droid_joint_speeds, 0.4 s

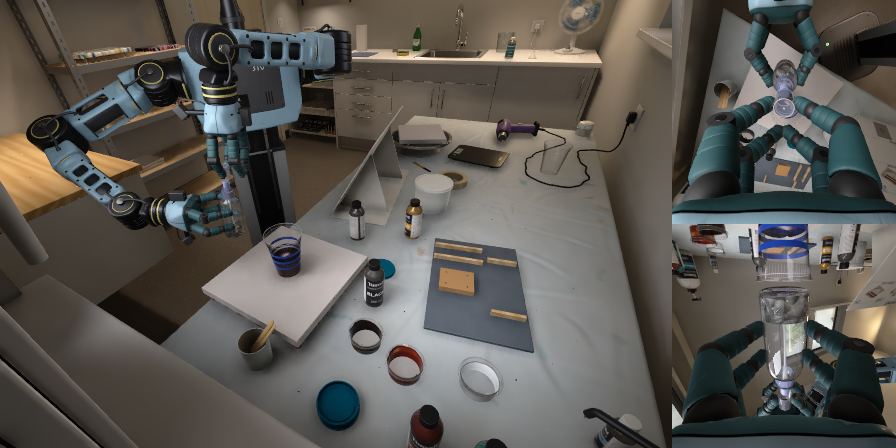R joints 40 70 -69 107 -3 35 -27, 469 -127 224, 33 94 -9, -94 34 1, 35, tips 18 -25 130, 19 27 131, -19 27 131, -19 -25 130. L joints 102 -5 -85 59 101 -95 43, 482 -97 332, -2 -8 -100, -92 39 -1, 15, tips 19 15 130, 19 -15 131, -19 -6 131, -19 4 131. Torso joints 707. Base. Camera 1125 -91 602, -78 25 -57, 34 94 -6

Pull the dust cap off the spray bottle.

[0.65, 0.03, -0.57, 0.11, -0.99, -0.25, 1.06, 0.81, 0.000, 0.000, 0.000, 0.000, 0.000, 0.000, 0.000, 0.000, 0.000, 0.000, 0.000, 0.000, -0.39, 0.45, 0.17, 0.37, 0.09, 0.40, -0.07, 1.00, 0.000, 0.000, 0.000, 0.000, 0.000, 0.000, 0.000, 0.000, 0.000, 0.000, 0.000, 0.000, 0.011, 0.000, 0.000, 0.000]
